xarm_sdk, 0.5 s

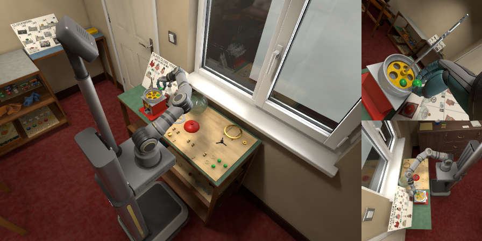R 449 361 1012, -8 17 -98, -25 95 18, 17, tips 12 22 104, 20 51 105, 5 51 105. Base. Camera -232 -569 1920, 46 49 -74, 73 -68 0
arm.set_servo_cartesian([449.3, 360.9, 1012.0, 169.6, -2.3, -165.1])
arm.set_gripper_position(176)
arm.move_thumb(12.1, 21.8, 104.5)
arm.move_index(19.8, 51.3, 105.1)
arm.move_middle(4.9, 50.9, 104.8)
base.move(0.0, 0.0, 0.0)

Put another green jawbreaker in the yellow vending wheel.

arm.set_servo_cartesian([427.5, 414.0, 977.3, 168.5, -0.2, -159.7])
arm.set_gripper_position(20)
arm.move_thumb(12.1, 27.8, 103.5)
arm.move_index(19.8, 49.3, 105.1)
arm.move_middle(4.9, 47.9, 103.8)
base.move(0.0, -0.1, 0.0)
